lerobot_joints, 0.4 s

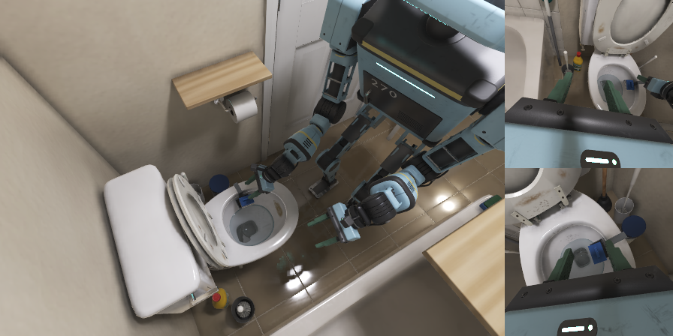R joints 33 -9 -5 79 142 50 48, 530 -220 511, 58 -30 -76, -47 -88 -1, 60. L joints 28 -10 -6 116 9 -66 155, 520 111 701, 69 -33 -64, -43 -90 0, 60. Torso joints 339. Base. Camera 806 150 1505, -31 -39 -87, -77 64 -1
{"right_j1.pos": 33.0, "right_j2.pos": -8.9, "right_j3.pos": -5.4, "right_j4.pos": 79.3, "right_j5.pos": 142.1, "right_j6.pos": 50.1, "right_j7.pos": 47.9, "right_grip.pos": 55, "left_j1.pos": 27.6, "left_j2.pos": -9.9, "left_j3.pos": -6.1, "left_j4.pos": 116.3, "left_j5.pos": 9.2, "left_j6.pos": -66.4, "left_j7.pos": 155.1, "left_grip.pos": 54, "t1.pos": 339.0, "forward.pos": 0.0, "left.pos": 0.0, "turn_left.pos": 0.0}

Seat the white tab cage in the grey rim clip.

{"right_j1.pos": 32.8, "right_j2.pos": -10.3, "right_j3.pos": -7.0, "right_j4.pos": 82.3, "right_j5.pos": 139.0, "right_j6.pos": 55.8, "right_j7.pos": 52.2, "right_grip.pos": 68, "left_j1.pos": 27.5, "left_j2.pos": -9.9, "left_j3.pos": -6.1, "left_j4.pos": 116.2, "left_j5.pos": 9.2, "left_j6.pos": -66.4, "left_j7.pos": 155.1, "left_grip.pos": 54, "t1.pos": 339.3, "forward.pos": 0.1, "left.pos": -0.1, "turn_left.pos": 0.0}
